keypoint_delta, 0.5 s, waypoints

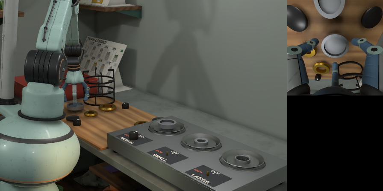R -324 606 1937, 0 100 0, -13 0 99, 95, tips 0 -56 146, 48 28 146, -48 28 146. Base. Camera 673, 0 29 96, 100 -1 0

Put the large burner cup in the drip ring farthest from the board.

R500519499501500497500500506t500501500i499500500m501500500
